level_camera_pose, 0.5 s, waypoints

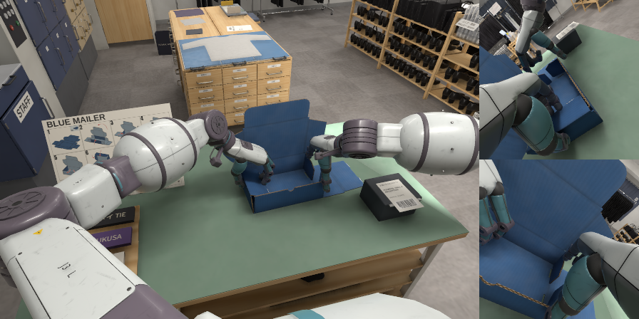R 227 635 709, -2 100 9, -19 -9 98, 86, tips 21 -14 152, 21 130 152, 9 54 93. L 17 644 675, -1 100 7, -97 1 -25, 49, tips 20 -26 153, 30 -96 155, 6 -96 153. Base. Camera 1535, -2 64 77, 100 3 0
R557659427498600509481491598086t500500500i500500500m500500500 L504661419499600507403501475049t500500500i500500500m500500500 B500500500

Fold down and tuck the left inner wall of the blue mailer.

R556660429499600506481494598085i500499500m499500500 L504661419498600506403500476035t501474494i500517497m501507500
